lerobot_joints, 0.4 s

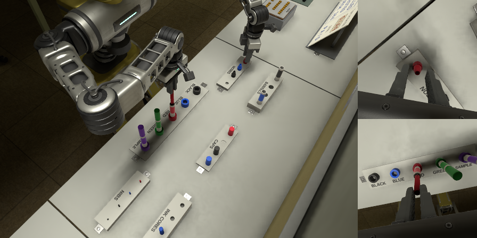R joints 100 21 -94 122 -82 85 -79, 295 -23 189, 0 0 -100, -1 -100 0, 11. L joints 94 78 -116 105 -95 69 -113, 375 402 51, 0 0 -100, 63 -77 0, 30. Torso joints 366. Base. Camera 667 -479 906, -33 43 -84, 80 60 0
{"right_j1.pos": 100.3, "right_j2.pos": 20.8, "right_j3.pos": -93.5, "right_j4.pos": 122.4, "right_j5.pos": -81.6, "right_j6.pos": 84.8, "right_j7.pos": -78.7, "right_grip.pos": 10, "left_j1.pos": 93.7, "left_j2.pos": 78.0, "left_j3.pos": -115.7, "left_j4.pos": 105.2, "left_j5.pos": -95.4, "left_j6.pos": 68.7, "left_j7.pos": -112.6, "left_grip.pos": 28, "t1.pos": 366.4, "forward.pos": 0.0, "left.pos": 0.0, "turn_left.pos": 0.0}

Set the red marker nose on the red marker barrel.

{"right_j1.pos": 97.4, "right_j2.pos": 20.5, "right_j3.pos": -96.7, "right_j4.pos": 122.8, "right_j5.pos": -86.2, "right_j6.pos": 82.7, "right_j7.pos": -78.1, "right_grip.pos": 8, "left_j1.pos": 90.9, "left_j2.pos": 76.6, "left_j3.pos": -116.5, "left_j4.pos": 103.5, "left_j5.pos": -96.3, "left_j6.pos": 65.3, "left_j7.pos": -112.3, "left_grip.pos": 28, "t1.pos": 366.3, "forward.pos": 0.0, "left.pos": 0.0, "turn_left.pos": 0.0}
